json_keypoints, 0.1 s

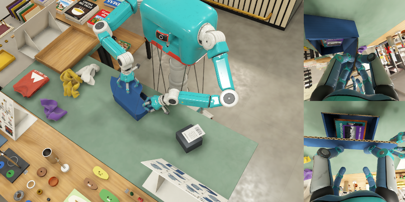R 439 9 236, 10 0 -99, 68 73 7, 69, tips 0 -41 123, 38 0 122, 0 42 123, -42 0 123. L 437 137 154, 46 -66 -59, 59 73 -36, 5, tips 0 10 121, 6 0 119, 0 -9 121, -8 0 120. Base. Camera 951 882 1501, -35 -45 -82, -71 70 -8
{"right": {"points": [427.1, 8.9, 355.3, 409.1, -23.8, 232.9, 469.8, 41.3, 239.0], "thumb": [0.0, -41.0, 122.9], "index": [37.7, 0.0, 121.8], "middle": [0.0, 41.7, 123.1], "ring": [-41.9, 0.0, 122.9]}, "left": {"points": [381.0, 216.7, 224.6, 444.1, 146.6, 149.3, 429.2, 128.1, 158.3], "thumb": [0.0, 10.1, 120.7], "index": [5.9, 0.0, 118.6], "middle": [0.0, -8.7, 120.8], "ring": [-7.5, 0.0, 120.2]}, "base": [0.0, 0.0, 0.000]}

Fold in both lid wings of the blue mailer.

{"right": {"points": [402.5, 8.9, 330.6, 403.2, -25.0, 206.9, 463.1, 41.1, 222.2], "thumb": [0.0, -42.2, 123.1], "index": [43.4, 0.0, 123.5], "middle": [0.0, 42.0, 123.1], "ring": [-41.5, 0.0, 123.0]}, "left": {"points": [382.9, 217.0, 228.9, 445.9, 145.1, 155.7, 434.3, 130.4, 162.9], "thumb": [0.0, -6.0, 109.7], "index": [-14.9, 0.0, 101.6], "middle": [-0.5, 17.9, 99.1], "ring": [18.4, -1.0, 99.2]}, "base": [0.1, 0.0, 0.000]}
